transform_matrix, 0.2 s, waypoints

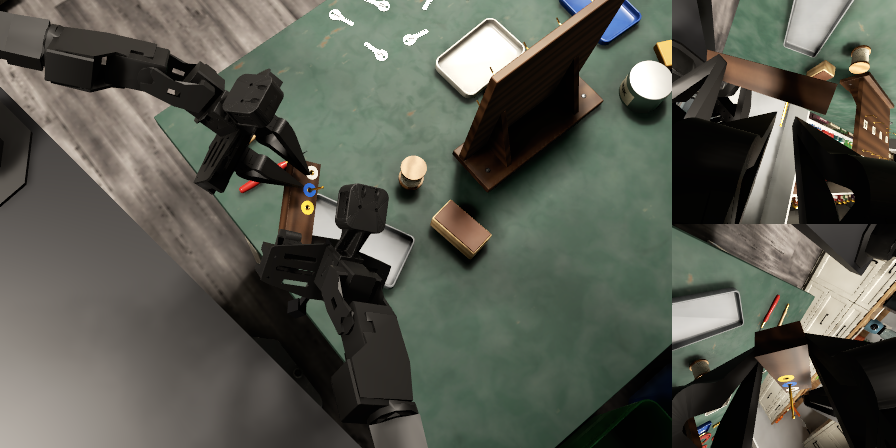R 296 -25 184, 19 72 -67, -59 63 51, 35. L 345 16 227, 25 -77 -59, 94 34 -5, 16. Camera 157 -232 1005, 21 21 -95, 69 -72 -1
right matrix: -0.788 -0.587 0.187 0.296 -0.299 0.630 0.717 -0.025 -0.538 0.510 -0.671 0.184; gripper: 0.035
left matrix: -0.236 0.939 0.249 0.345 0.544 0.340 -0.767 0.016 -0.805 -0.046 -0.591 0.227; gripper: 0.016

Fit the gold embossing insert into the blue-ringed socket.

right matrix: -0.788 -0.587 0.186 0.296 -0.299 0.629 0.718 -0.025 -0.538 0.510 -0.671 0.184; gripper: 0.025
left matrix: -0.235 0.939 0.250 0.341 0.543 0.340 -0.768 0.030 -0.806 -0.045 -0.590 0.237
